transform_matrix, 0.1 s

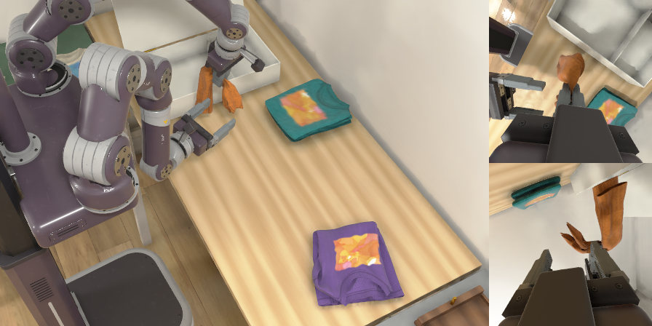R 424 -3 170, 95 31 0, -30 93 20, 79. L 471 68 214, -8 25 -97, 95 32 0, 7. Base. Camera -82 -970 1313, 33 54 -78, 85 -52 0
right matrix: -0.066 -0.303 0.951 0.424 0.185 0.932 0.310 -0.003 -0.981 0.196 -0.005 0.170; gripper: 0.079
left matrix: -0.305 0.949 -0.080 0.471 0.916 0.315 0.247 0.068 0.260 0.002 -0.966 0.214; gripper: 0.007
base: 0.000 0.000 0.000

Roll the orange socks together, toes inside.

left matrix: -0.305 0.949 -0.080 0.471 0.916 0.316 0.247 0.068 0.260 0.002 -0.966 0.214; gripper: 0.006
